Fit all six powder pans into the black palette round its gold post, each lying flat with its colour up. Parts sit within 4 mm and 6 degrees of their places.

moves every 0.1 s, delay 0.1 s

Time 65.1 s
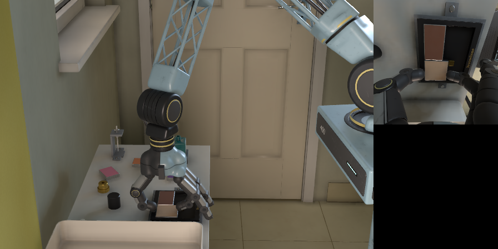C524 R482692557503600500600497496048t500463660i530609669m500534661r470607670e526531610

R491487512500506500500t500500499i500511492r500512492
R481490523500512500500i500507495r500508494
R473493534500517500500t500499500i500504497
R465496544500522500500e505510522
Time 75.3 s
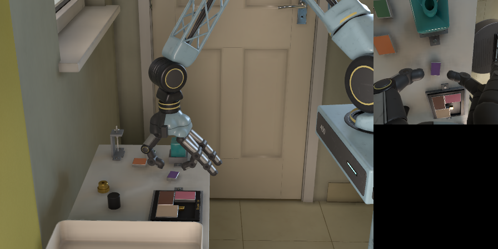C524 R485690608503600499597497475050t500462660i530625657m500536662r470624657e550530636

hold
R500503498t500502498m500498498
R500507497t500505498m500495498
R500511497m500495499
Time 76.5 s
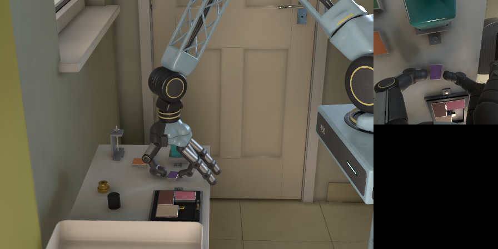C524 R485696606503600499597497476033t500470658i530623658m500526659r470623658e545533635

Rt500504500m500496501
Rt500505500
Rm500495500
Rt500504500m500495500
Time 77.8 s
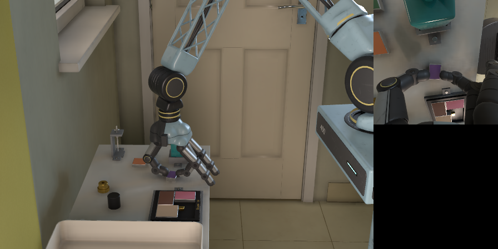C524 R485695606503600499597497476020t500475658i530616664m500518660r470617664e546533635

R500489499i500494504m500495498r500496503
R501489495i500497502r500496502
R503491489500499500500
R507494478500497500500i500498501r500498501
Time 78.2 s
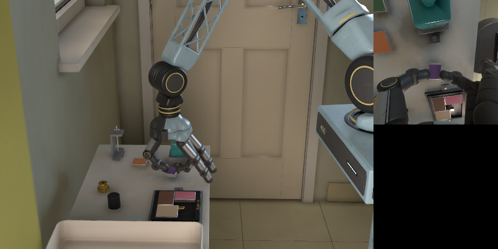C524 R485691605503600499597497475020t500476658i530609669m500518660r470611668e548530634

R509495468500495500500r500497502e495492487
R512497459500494500500
R513498454500493500500i500498501
R514499451500493499500
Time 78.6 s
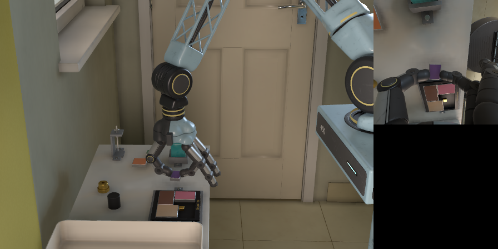C524 R489689593502600500598497482020t500476658i530607670m500518660r470607670e546527628

R513500452500493499500
R512501457499493500500
R511500463499494500500
R508500473499496500500e491499488
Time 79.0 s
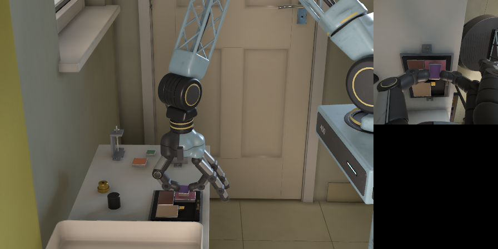C524 R494690573503600500600497492020t500476658i530605671m500518660r470606671e539523617

R505501483e494501494
R502503493500499500500e496503498
R501503498e497503500
R500502500e498502501
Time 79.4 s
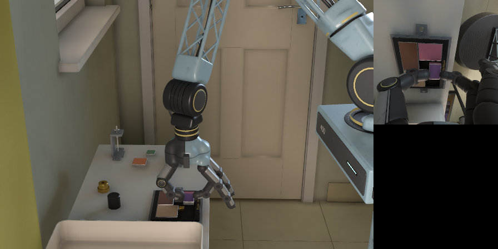C524 R497690565503600500600497496020t500476658i530605671m500518660r470606671e536523613

Re499501501
hold
hold
hold
R501501500500500499500
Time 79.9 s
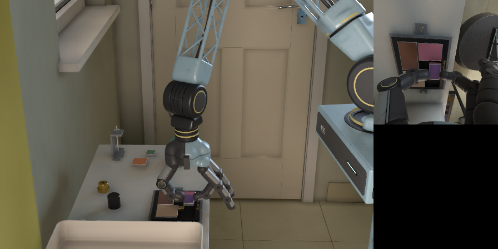C524 R497691565503600500600497496020t500476658i530605671m500518660r470606671e535524613

R501502500500499498500
R501503500
R501504500
R501506500
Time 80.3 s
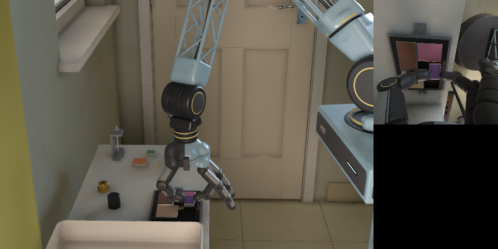C524 R497692565505600500600495497020t500476658i530605671m500518660r470606671e534525614

R500507500
R500505501
hold
R501500501
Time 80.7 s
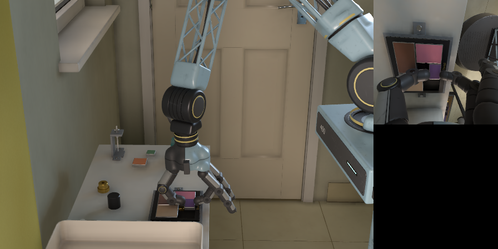C524 R497694565505600500600495497020t500476658i530605671m500518660r470606671e533526613

R500500501
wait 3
Rt500502499m500497498
Rt500501500m500499500
Rt500499500m500501500
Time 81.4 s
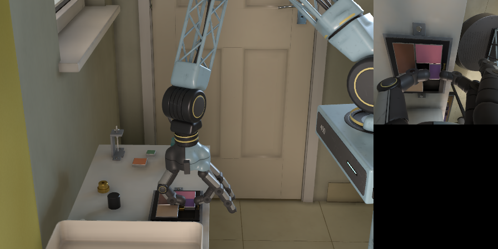C524 R497694566504600500600496497020t500476658i530605671m500518660r470606671e533526614

R500498500
R500493500t500498500m500502500
R500488501500501500500t500496500i500508495m500505500r500508495
R498486506500504500500t500494500i500513491m500508500r500513491
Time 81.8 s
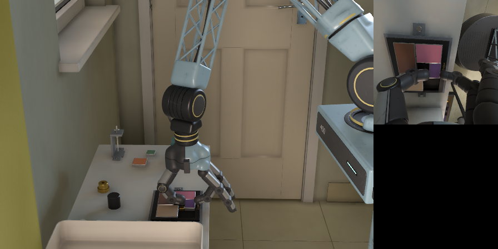C524 R497693566505600500600495497021t500475658i530605671m500519660r470606671e534526614

R494487514500508500500t500496500i500515489r500514490
R489490528500517500500t500499500i500511491r500511492
R484493541500525500500i500507494r500507494
R480496552500531500500i500504497
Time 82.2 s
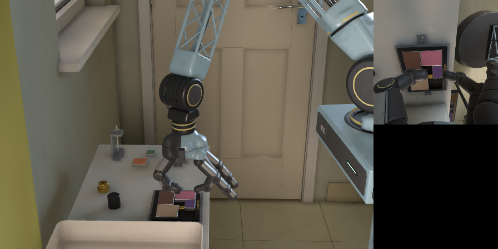C524 R495687572504600500599496483033t500470658i530620661m500527660r470621661e539522616

R477498558500535501500r500503497
R476499561500537501500i500501499r500504496
R477500562500537501500
R477500561501537500500e507509518
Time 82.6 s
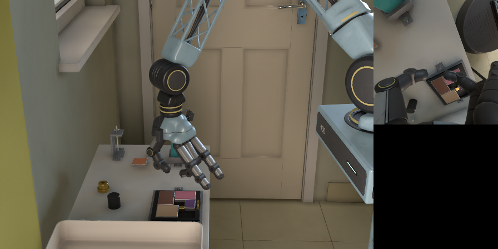C524 R486686595503600497579496438033t500471658i530624657m500527660r470621660e546523625

R476501561501537500500r500505496
R476501561501537500500
R477502560501536501500r500503497
R479504554502532501500
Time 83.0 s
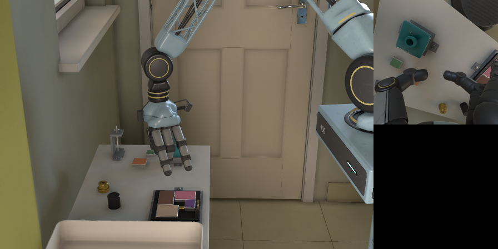C524 R475686621502600496534495406033t500471658i530624657m500527660r470624657e548528633

R482505547502528501500
R487506533501520500500
R492506520501512500500
R496504509501505500500
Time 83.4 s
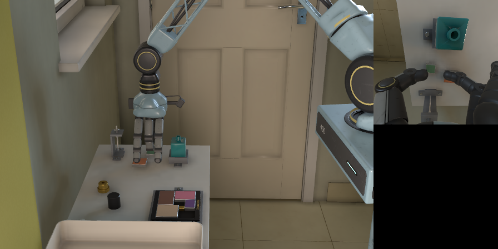C524 R468688641500600496493496400033t500471658i530624657m500527660r470625656e546534636

R498502501
hold
hold
hold
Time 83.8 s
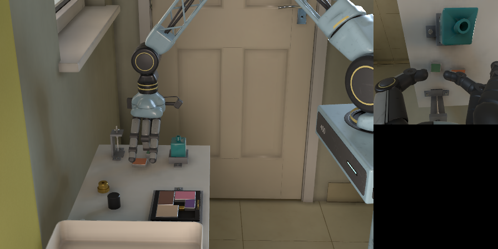C524 R467690643500600497489497401033t500471658i530624657m500527660r470625656e544535636

R500507500
R499514499500501500500
R499516499
R500512499
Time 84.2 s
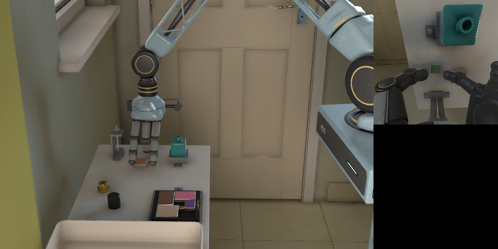C524 R466693643500600497488497401033t500471658i530624657m500527660r470625656e543537637

hold
R500502500
hold
hold
Rt500502500m500498500
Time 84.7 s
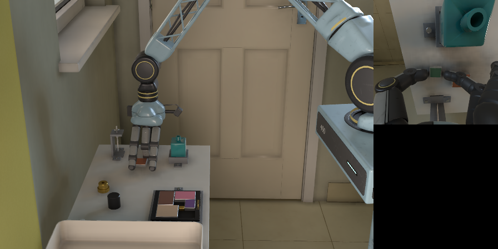C524 R466696643500600497488497401033t500471658i530624657m500527660r470625656e541539637

Rt500505500m500495500
Rm500494500
Rt500504500m500495500
Rt500503500m500494500
Rt500503500m500494500
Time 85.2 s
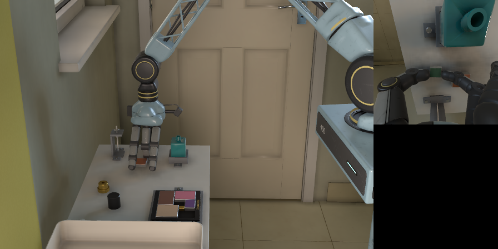C524 R466696643500600497488497401023t500475658i530624657m500522660r470625656e541539637

Rt500499499m500498498r500499501
Rt500500498i500496504m500496497r500494505
Ri500494505r500493506
R500500500t500503499i500493506m500497499r500493506
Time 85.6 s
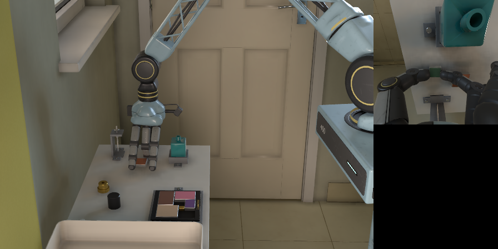C524 R466696643500600497488497401020t500475658i530624657m500519659r470624658e541538637

R500498499i500492506r500492506
R500497499i500492506r500492506
R500496500i500492506r500492505
R500493500i500492505m500496499r500493505
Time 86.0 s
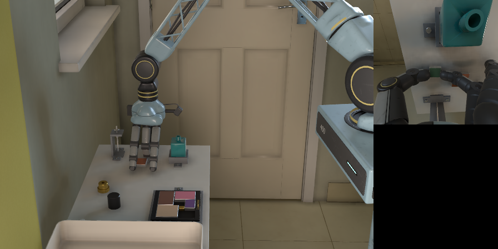C524 R466695643500600497488497401020t500476657i530615665m500519660r470614666e542538637

R500488499r500494504
R502484494
R504482486i500498501
R508484473500499500500
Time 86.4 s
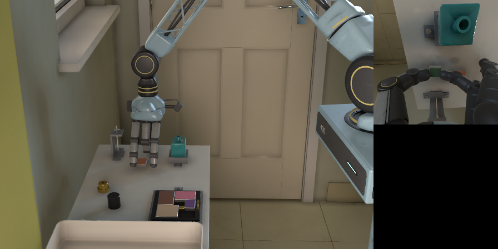C524 R467691642500600497488497401020t500476658i530607670m500519660r470607671e543535636

R512488460500498500500
R516493450500498500500
R518496444
R518498441500498500500e496483472
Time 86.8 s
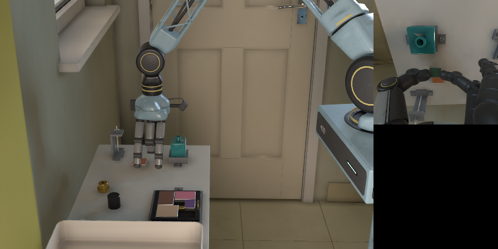C524 R471685627499600497490497401020t500476658i530606670m500519660r470606671e544526627

R518499440
R518500440499498499500
R518501440499498499500
R518503440
